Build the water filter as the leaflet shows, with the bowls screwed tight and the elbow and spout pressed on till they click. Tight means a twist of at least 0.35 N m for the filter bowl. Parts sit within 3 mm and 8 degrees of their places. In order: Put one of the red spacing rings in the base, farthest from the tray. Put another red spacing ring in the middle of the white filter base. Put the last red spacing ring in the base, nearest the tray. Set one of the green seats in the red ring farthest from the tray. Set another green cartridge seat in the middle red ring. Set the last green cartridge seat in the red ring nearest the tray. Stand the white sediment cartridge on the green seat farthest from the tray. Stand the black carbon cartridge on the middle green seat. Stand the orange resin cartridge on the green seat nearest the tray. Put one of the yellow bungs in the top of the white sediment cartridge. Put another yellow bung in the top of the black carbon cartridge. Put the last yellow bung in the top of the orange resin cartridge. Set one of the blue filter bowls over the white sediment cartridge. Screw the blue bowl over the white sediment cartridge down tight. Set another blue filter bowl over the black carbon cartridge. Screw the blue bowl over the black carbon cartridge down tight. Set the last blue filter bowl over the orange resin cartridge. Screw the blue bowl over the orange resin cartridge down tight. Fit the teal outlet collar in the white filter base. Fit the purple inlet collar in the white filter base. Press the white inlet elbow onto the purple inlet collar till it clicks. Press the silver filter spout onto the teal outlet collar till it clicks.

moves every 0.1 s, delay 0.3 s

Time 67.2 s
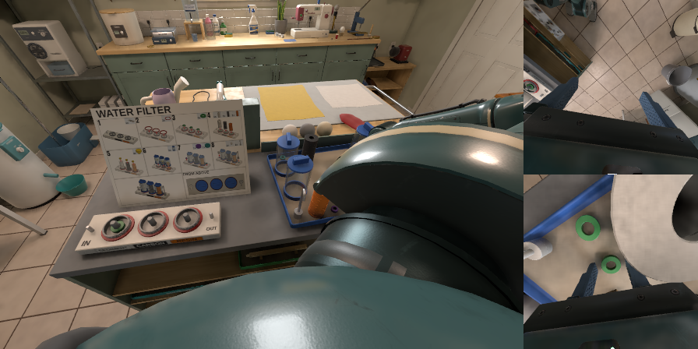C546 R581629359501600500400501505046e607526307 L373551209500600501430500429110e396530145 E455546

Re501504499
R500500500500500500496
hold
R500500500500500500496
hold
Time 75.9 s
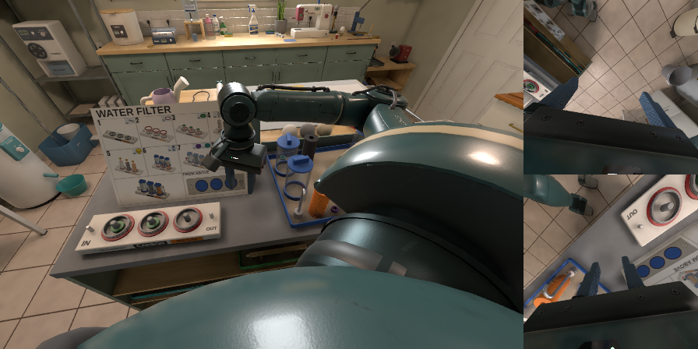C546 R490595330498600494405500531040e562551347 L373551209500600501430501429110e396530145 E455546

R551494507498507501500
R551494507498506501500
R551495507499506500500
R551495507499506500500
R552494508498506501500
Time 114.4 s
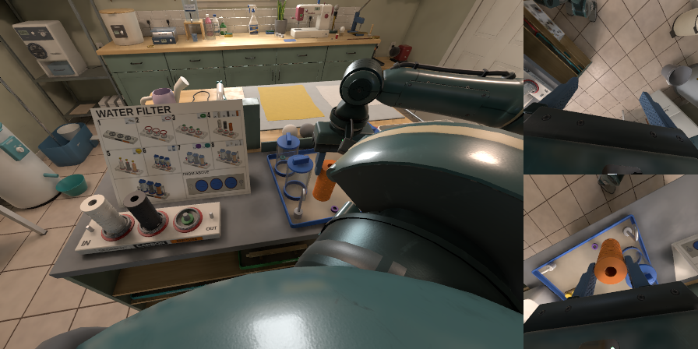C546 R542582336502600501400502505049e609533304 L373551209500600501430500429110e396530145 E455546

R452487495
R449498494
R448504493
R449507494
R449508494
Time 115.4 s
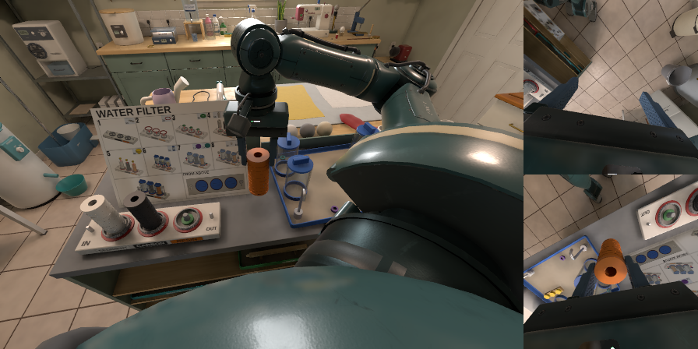C546 R495574330502600500400502505049e568540346 L373551209500600501430500429110e396530145 E455546

R450507495
R450509495
R451513495
R454520495
R460526496
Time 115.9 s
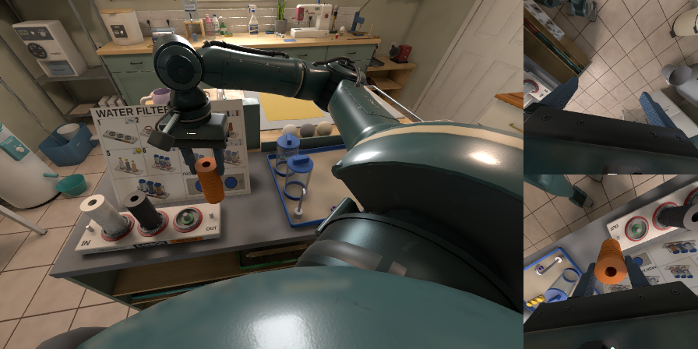C546 R468578327501600500400501505049e539540352 L373551209500600501430500429110e396530145 E455546

R473528498
R486526500
R496516501
hold
hold
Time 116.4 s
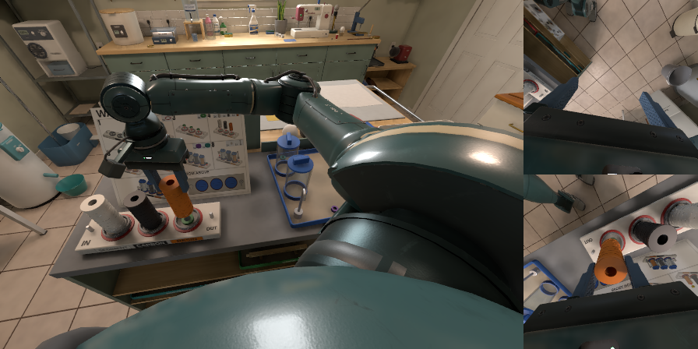C546 R448590324501600500400501505049e518545349 L373551209500600501430500429110e396530145 E455546

hold
R500502501
R500504502
R500506501
R500506501501500500500
R500508500
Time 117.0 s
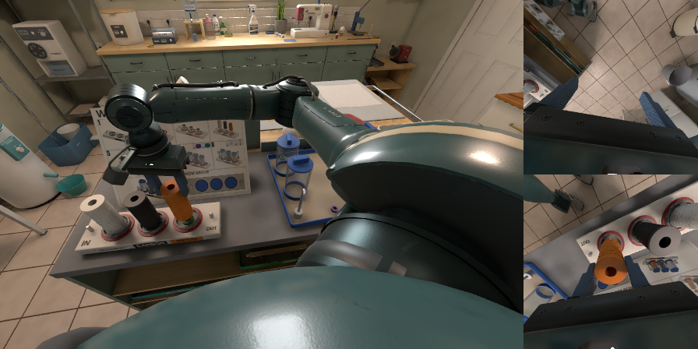C546 R447594324500600500400500505049e517547349 L373551209500600501430500429110e396530145 E455546

R500510500
R500511500
R500510500
R500506500
hold
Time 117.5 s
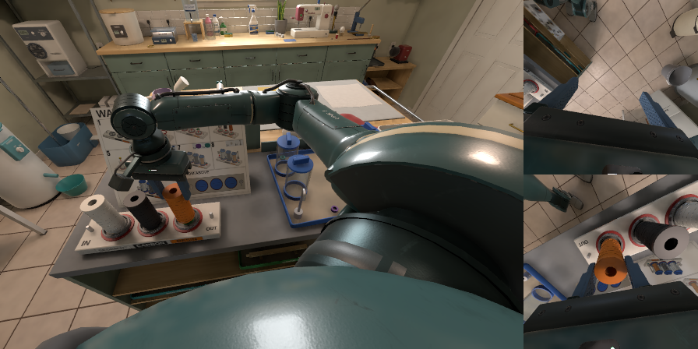C546 R447598324501600501400500505049e518549349 L373551209500600501430500429110e396530145 E455546

hold
R500500500500500500511
hold
hold
hold
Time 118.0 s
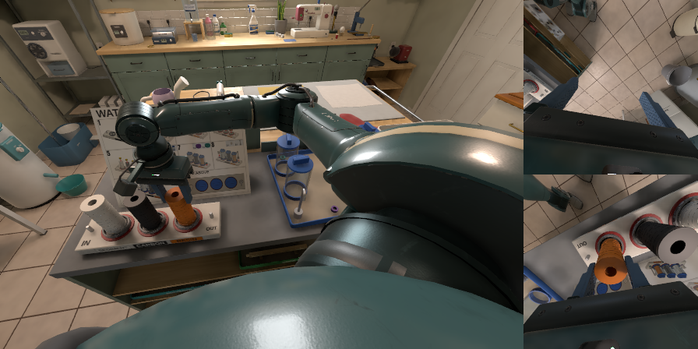C546 R447601324501600501400501505049e518551349 L373551209500600501430500429110e396530145 E455546

R500499500e501496501
R500496500
R500491500
R501482500
R503472501
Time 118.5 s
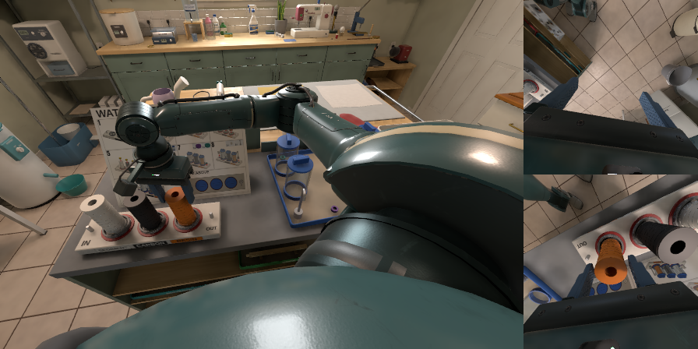C546 R447601324501600501400501505060e518550349 L373551209500600501430500429110e396530145 E455546

R509462505500501500500
R517458511500501500493
R529465519501502500500
R538477524501504500493e541481507
R544492527501504500493e551485504
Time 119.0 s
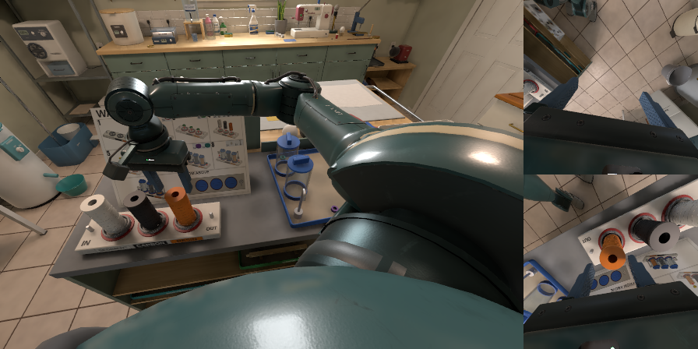C546 R449588325501600501400501506060e519545350 L373551209500600501430501429110e396530145 E455546

R546502528501504499500e551493500
R547507527501504499500
R547508526501504500500
R548508525501504500500
R549508524502504499500
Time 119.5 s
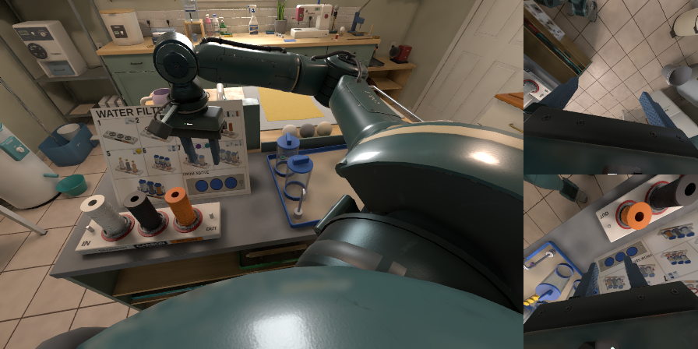C546 R469579338501600503401500512046e541537352 L373551209500600501430501429110e396530145 E455546

R549508523502504499500
R549508523501504499500
R549508522501504500500
R550508521502505500500
R550508519502504499500
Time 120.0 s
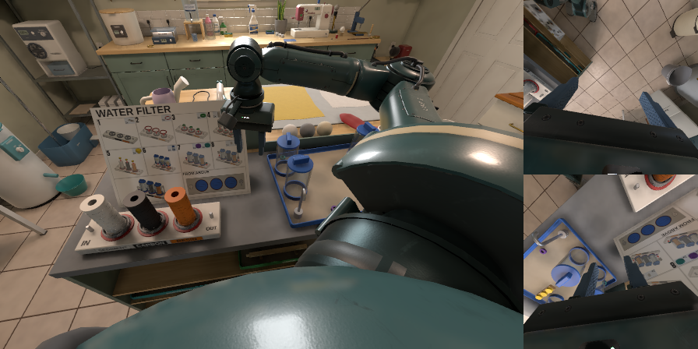C546 R495583352501600506402500519046e569539345 L373551209500600501430501429110e396530145 E455546

R550508519501504499500
R551509518501504500500
R551508517502504500500
R552508516502504499500
R552508515502505499500
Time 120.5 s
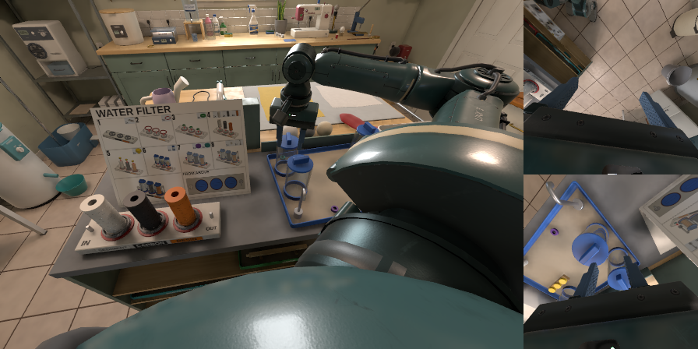C546 R523587364502600508404500526046e591537331 L373551209500600501430501429110e396530145 E455546

R552508514502505500500e518495472
R552508513502504500500e514498476
R553509512501504499500e512498478
R552511511501504499500e510497480
R550518510502504499500
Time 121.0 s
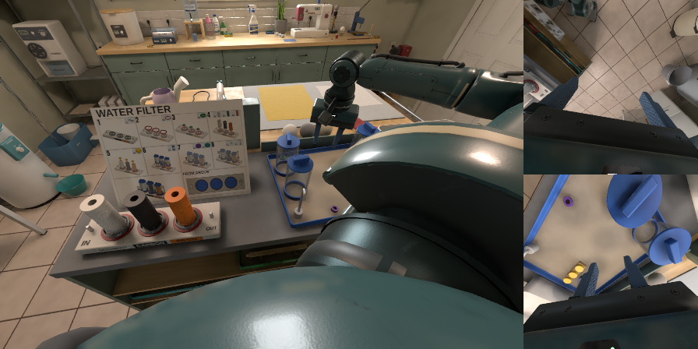C546 R551591372504599510406500534046e604533314 L373551209500600501430501429110e396530145 E455546

R545525509502504499500
R537535507501503499500
R527542505501502499500
R515540502
R506531501
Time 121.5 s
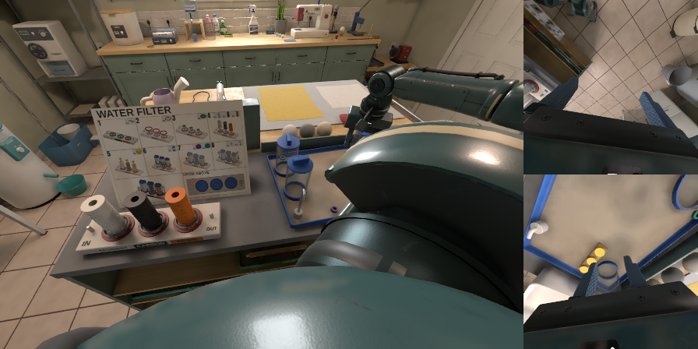C546 R578601378505599512409500541046e608533305 L373552209500600501430501429110e396530145 E455546

R501517500
hold
R500500500
hold
R500501500
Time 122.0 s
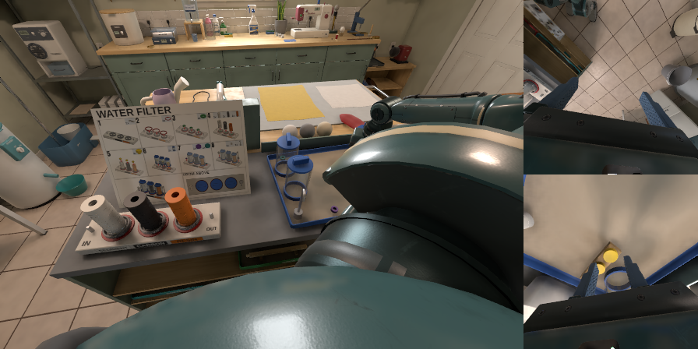C546 R586618379506599513409500542046e607533308 L373552209500600501430501429110e396530145 E455546

R499505500e500503500
R499510500499501499500e498506505
R499515500
R499518501
R501514500
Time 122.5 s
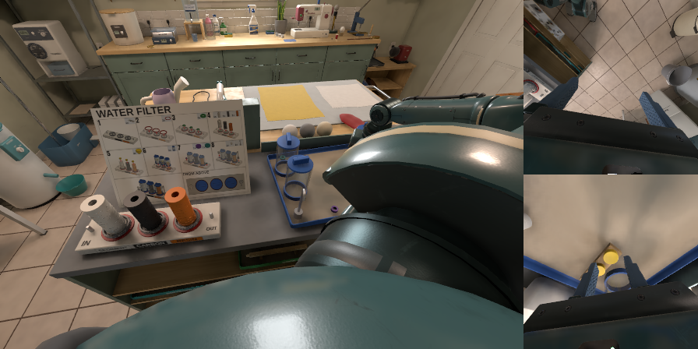C546 R586619379506599513409501542046e607533308 L373551209500600501430500429110e396530145 E455546

R500507500
hold
hold
R500500500500500500494
hold
